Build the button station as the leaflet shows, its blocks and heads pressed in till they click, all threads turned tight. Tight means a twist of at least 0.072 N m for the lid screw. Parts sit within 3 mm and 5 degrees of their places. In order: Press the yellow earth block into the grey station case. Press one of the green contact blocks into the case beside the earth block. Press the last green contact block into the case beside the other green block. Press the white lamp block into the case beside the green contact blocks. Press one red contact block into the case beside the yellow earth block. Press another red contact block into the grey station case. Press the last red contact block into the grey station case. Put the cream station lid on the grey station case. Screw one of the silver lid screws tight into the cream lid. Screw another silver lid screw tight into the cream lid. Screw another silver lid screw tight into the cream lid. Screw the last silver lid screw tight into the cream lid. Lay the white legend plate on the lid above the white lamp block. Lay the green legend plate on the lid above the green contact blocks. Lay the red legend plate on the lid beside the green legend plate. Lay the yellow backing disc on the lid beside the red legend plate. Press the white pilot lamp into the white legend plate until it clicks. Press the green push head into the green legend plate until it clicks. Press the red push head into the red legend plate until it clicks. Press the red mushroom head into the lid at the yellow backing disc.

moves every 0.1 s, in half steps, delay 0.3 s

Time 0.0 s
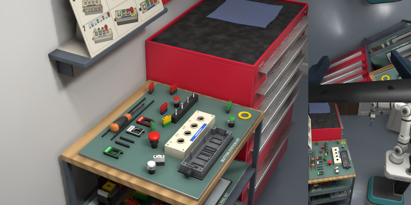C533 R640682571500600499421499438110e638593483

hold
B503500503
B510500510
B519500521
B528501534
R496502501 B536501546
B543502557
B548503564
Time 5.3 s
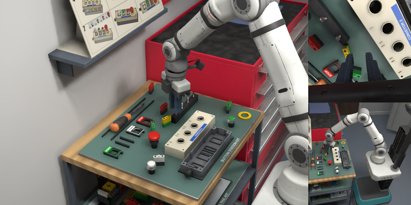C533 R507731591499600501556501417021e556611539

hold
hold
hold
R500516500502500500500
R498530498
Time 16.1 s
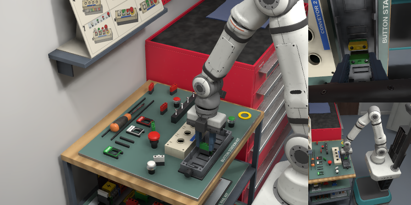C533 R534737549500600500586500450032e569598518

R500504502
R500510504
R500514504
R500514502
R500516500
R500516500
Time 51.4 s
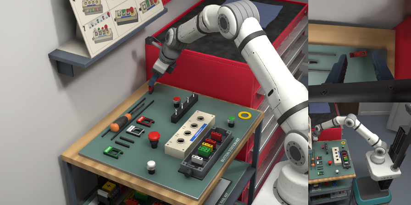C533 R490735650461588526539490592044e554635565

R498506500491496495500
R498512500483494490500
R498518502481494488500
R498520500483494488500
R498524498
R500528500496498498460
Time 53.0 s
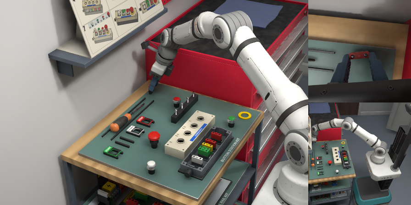C533 R490741650467594512533499594032e552644570

R536450450524482505500
R555466426515468494500
R563484413506458487500
R568494408500454482500
R570500408496452481500
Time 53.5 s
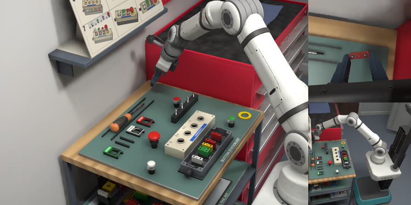C533 R495729642460588525525484595032e559624558

R568500406492452481500
R568500406492450483500
R570500406492450485500
R572498406491450489500
R570498406489450491500
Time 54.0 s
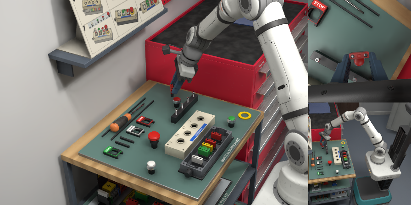C533 R513727618466594509481484597032e568612548

R570498406489450491500
R570498406489448493500
R568500406486448496500
R567504412486452498500
R557522426488460499500
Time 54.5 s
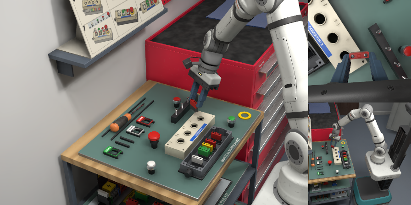C533 R532727593475596488439493579032e576604539

R544540441490468499500
R524546467494480499500
R512540487
R504524497500498500500
hold
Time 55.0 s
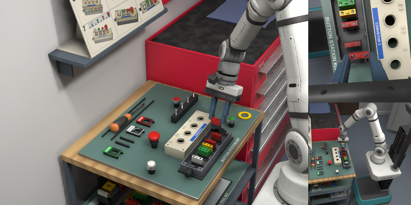C533 R546732573482594471415500552032e578603538

hold
hold
R494504497
R493512495498502500500
R495516495
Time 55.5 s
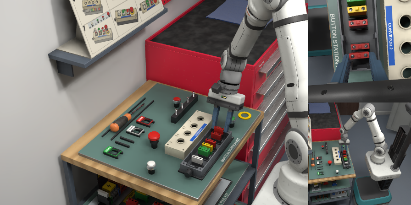C533 R547737572483594471414500550032e577604540

R498514498
R500514500
R500516500
R500520500
R500526500
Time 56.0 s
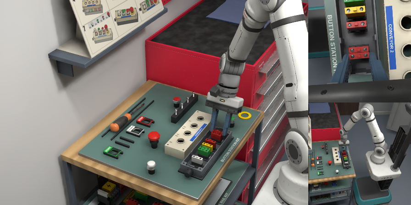C533 R546740571483594470414501551032e576606543

R500528500
R500526500502500498500
R500510500
R500494500
R500490500
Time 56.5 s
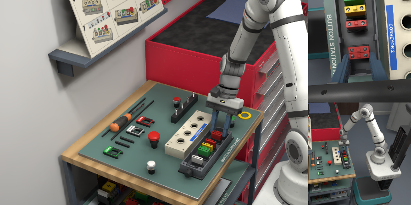C533 R546740571482593469414500551032e575607544

hold
hold
hold
R500502500
R500504500500500500510
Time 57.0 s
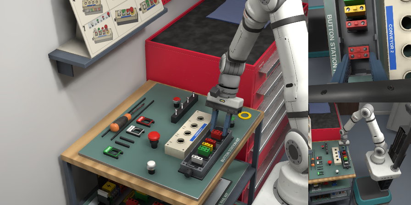C533 R546740571483594471414500551032e576606542

R500504500500500500506
hold
hold
R500494500
R500474500
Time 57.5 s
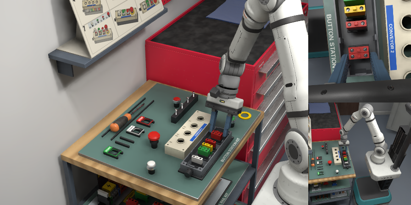C533 R546740571483594470414500551038e576606543

R496456500502500500539
R475460503509500495500
R448478510520500488500
R421500517530500482500
R407512519535500478500
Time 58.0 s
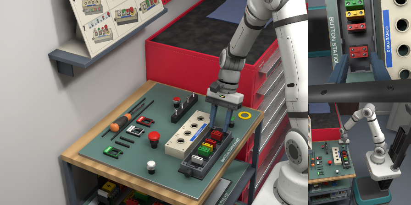C533 R544733571484595473414500551044e576603537

R420512514530500484500
R444508509522500489500
R477502505511500495500
hold
R500500500
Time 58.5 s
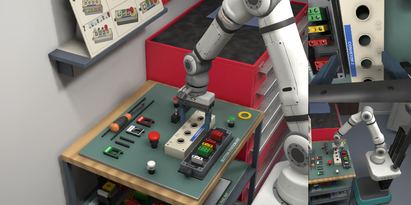C533 R525735575500600498414500550077e564604531

hold
hold
R502504500
R502510500
R500520500
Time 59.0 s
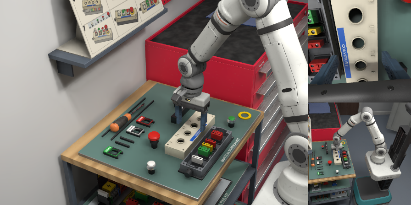C533 R524735575500600500414500550077e563604531

R500526500
R500524500
R500520500
R500512502
R500504500
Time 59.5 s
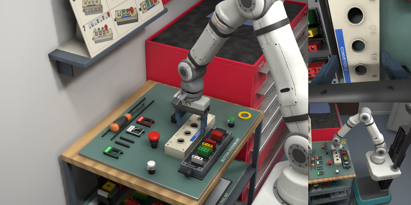C533 R524740575500600500414500550077e561606534

hold
R500498500500500500460
R500500500500500500460
R500500500500500500460
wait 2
R500500500500500500460
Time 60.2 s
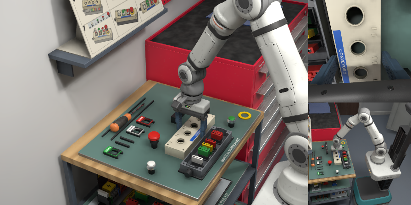C533 R524742576500600500414500550077e560607535

R500500500500500500490
R500500500500500500490
R500496500500500500490
R500476498
R499452492
R496438463
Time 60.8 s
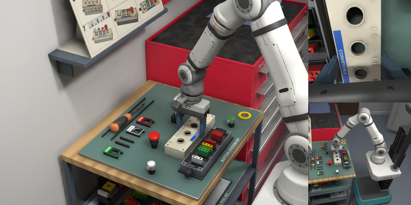C533 R524741576500600500414500550071e560607535

R492438435
R492454433
R494474449
R497492473
hold
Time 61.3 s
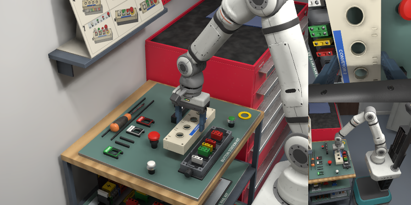C533 R522728565500600500414500550071e567600522

hold
hold
R520500488
R541502477
R558502467
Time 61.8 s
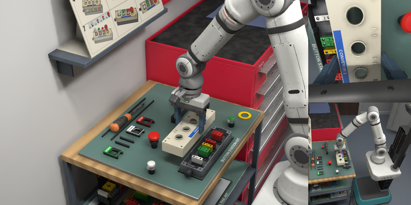C533 R522727561500600500414500550071e568599520

R561508465
R543520475
R524526487
R509524495
R502516498
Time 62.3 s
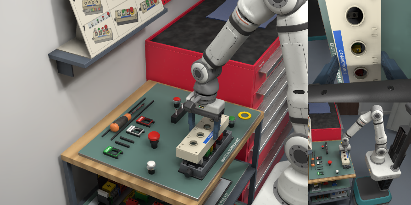C533 R535730554500600500414500550071e574596515

R500512500
R500510500
R500506500502500500500
hold
hold
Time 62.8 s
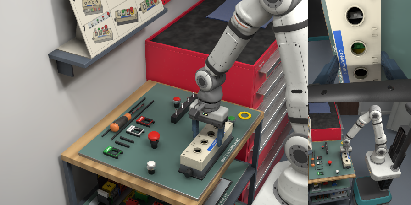C533 R536734553500600500414500551071e572597518

R500506500502500500510
R500506500502500500508
hold
hold
R500494500500500500500
R500476500
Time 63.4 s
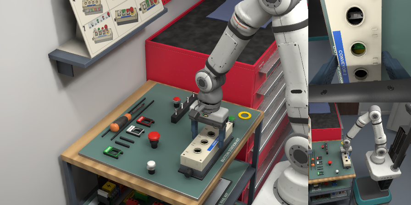C533 R536735553500600500414500551079e571597518

R500458502500498500460
R497458506500492500460
R492470517500480500460
R481490540500452500461
R470504561500424500500
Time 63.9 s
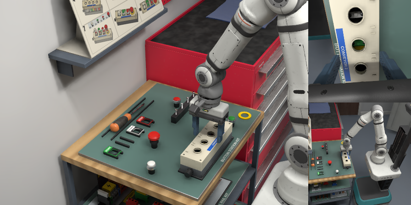C533 R536728554500600500412500548061e576595514

R462512576500406498500
R459512584500398498500
R459512586502394500500
R459512586502394500500
R457512583502392500500
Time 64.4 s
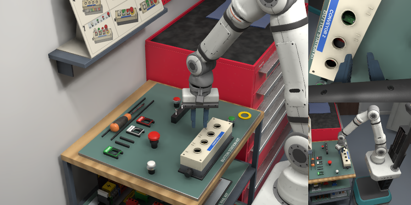C533 R527729570500600500402500481022e569600524

R459512584500392498500
R460512582500396498500
R462512576502404500500
R473508559502426500500
R483504538502450500500
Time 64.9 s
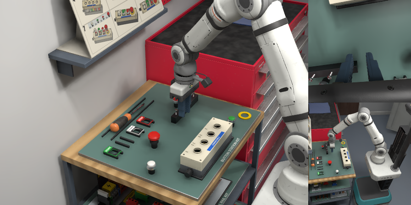C533 R516732593501600499461500408022e559610540

R490502517502474500500
hold
R500500500500500500500
hold
R500502500
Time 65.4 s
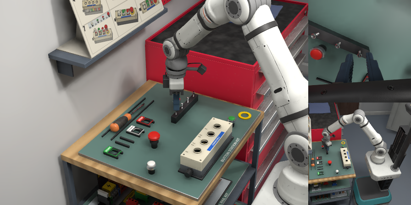C533 R512733602500600500500500400022e556615545

R500514500
R500524500500502500478
R500520500
R500506500500500502500
hold
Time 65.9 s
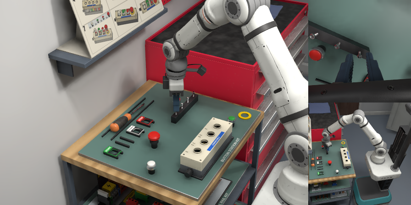C533 R512736602500600500499500400022e555616546

hold
hold
R500496500
R500480500
R500464500
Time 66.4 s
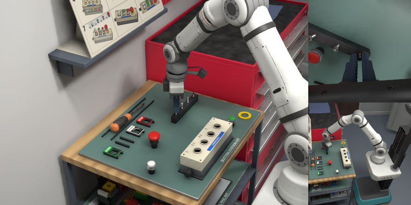C533 R512737602499600500499500400007e555617547

R502456498500498500500
R507458495500490500500
R520468486500466498500
R535478474500440498500
R549482466500418500500
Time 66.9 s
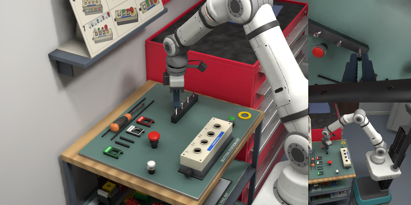C533 R512729602499600500503500400007e558613543

R557480463500406500500
R559480461500400498500
R559480459500398498500
R559482459500398498500
R559482461500400500500
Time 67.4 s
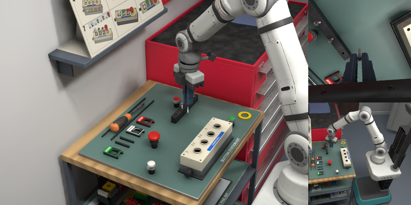C533 R525723593500600500570500428007e567605535

R555482460500404498500
R551482464500410498500
R540486473500430498500
R526492483500456500500
R511496491498478500500
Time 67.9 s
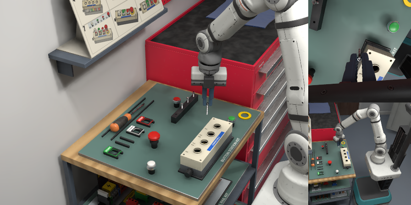C533 R540718582500600500600500509007e577597524

hold
R500500500
hold
R500502500
R498510502502500500500
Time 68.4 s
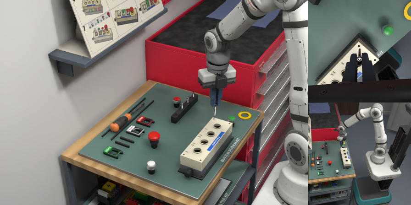C533 R543717580500600499595500530007e580596521

R496516503
R498516504
R500514502
R500514500
R500514500
R500512500
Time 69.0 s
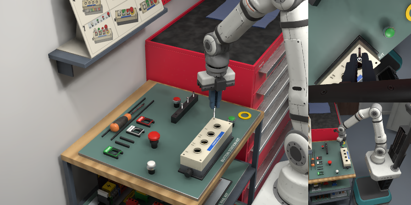C533 R543720581500600500595500530007e578597523

hold
hold
R500502500
R500492500
R500480500
R500476498
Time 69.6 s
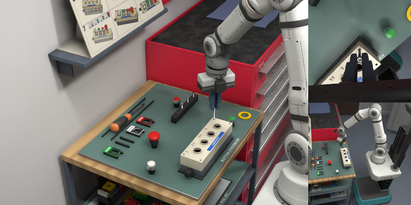C533 R543721581500600500595500530007e578597523

R500484498
hold
hold
hold
R500508502
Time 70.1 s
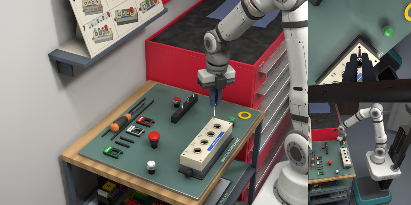C533 R543717580500600500595500530007e579596521

R500516502
R500518502
R500514500
R500512500
R500514500
hold
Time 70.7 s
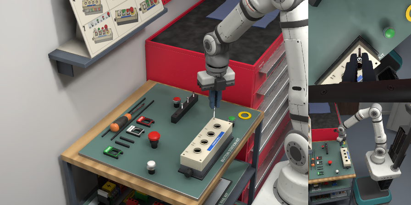C533 R543720581500600500595500530007e578597523

hold
R500500500
R500490500
R500480500
R500476498
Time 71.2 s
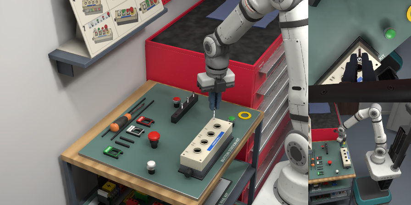C533 R543721581500600500595500530007e578597524

R500484500
hold
hold
hold
R500508500
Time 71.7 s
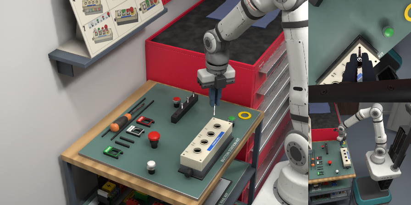C533 R543717581500600500595500530007e579596521

R500518500
R500518500
R500514500
R500514500
R500514500
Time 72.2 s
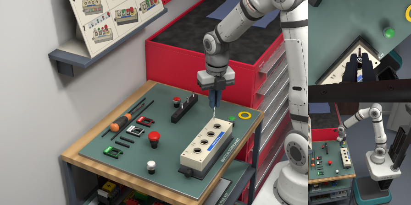C533 R543720581500600500595500530007e578597523

R500512500
hold
R500512500498500500500
hold
hold
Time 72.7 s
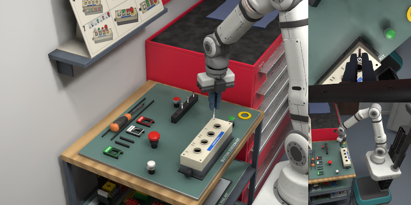C533 R543721581500600500595500530007e578597524

R500502500
R500490500
R500480500
R500476498
R500484500
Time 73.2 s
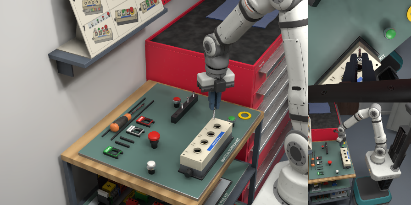C533 R543721581500600500595500530007e578597524

hold
R500500500
hold
hold
R500508498
R502516496
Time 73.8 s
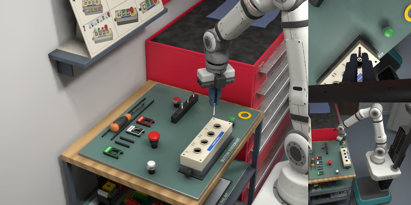C533 R543717581500600500595500530007e579596522

R502518496
R500514498
R500514500
R500514500
R500510500
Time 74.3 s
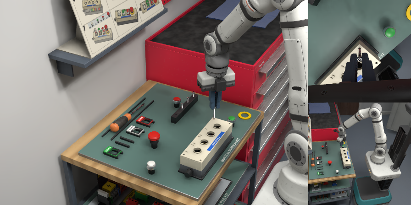C533 R543721580500600500595500530007e578597523

hold
hold
hold
R500510500
R500522500
R500528500
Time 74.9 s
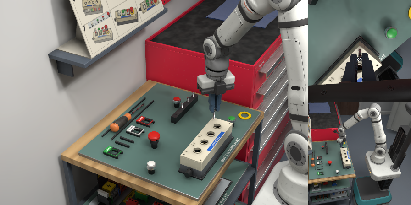C533 R543723580500600500595500530007e577598524

R500526500
R500520500
R500514500
R500510500
R500508500
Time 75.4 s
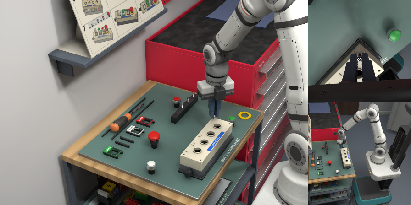C533 R543729580500600500595500530007e575600528

R500508500
R500508500500508500500
R500506500500546500500
R500506500500588500500
R500506500500608500500
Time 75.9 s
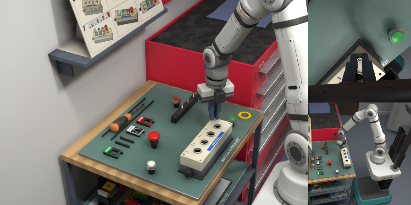C533 R543731580500600500596500528007e574600530

R500506500500612500500
R500506500500614502500
R500506500500614502500
R500506500500614502500
R498506500500614500500
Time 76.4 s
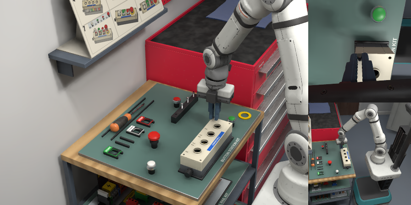C533 R543731580500600500580500441007e574600530

R498504500500614500500
R498504500500614502500
R498504500500614502500
R498504500500614502500
R498504500500614502500
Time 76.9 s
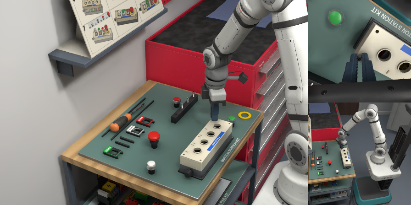C533 R543731580500600501489501401007e574600529

R500504500500614502500
R500504500500614502500
R500504500500614502500
R500504500500612502500
R500504502500612502500
